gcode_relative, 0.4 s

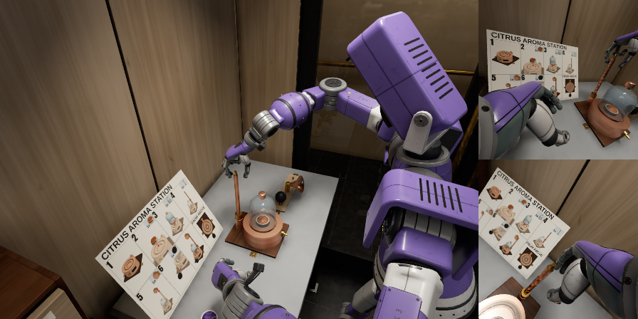R 531 -81 1114, -3 2 -100, 98 21 -2, 40, tips 15 19 125, 24 75 125, 6 74 125, -10 41 66. L 396 217 1013, -7 -71 -70, -100 9 0, 44, tips 15 -17 124, 24 -76 125, 6 -76 125, -10 -40 66. Base. Camera 139 681 1749, 37 -74 -55, -91 -41 -5

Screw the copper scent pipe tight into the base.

T1 G91 G1 X4.5 Y1.3 Z-46.0 A9.0 B7.2 C10.0 S40.7
T2 G91 G1 X0.0 Y0.0 Z0.0 A0.0 B0.0 C0.0 S44.5
